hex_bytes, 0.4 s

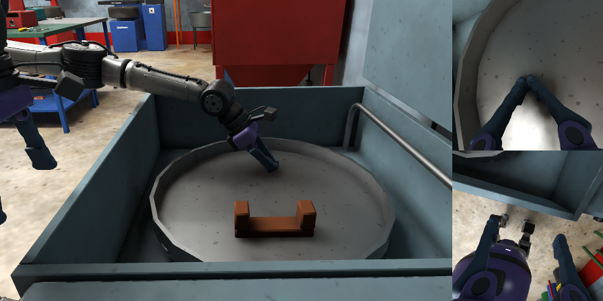R -252 207 323, 0 100 0, 1 0 -100, 100. L 106 383 674, 61 79 -9, -15 0 -99, 0. Camera 1169, -1 45 89, 100 1 0

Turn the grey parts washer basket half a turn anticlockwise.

8007FF8008008008000007288127E580B77980AFFF
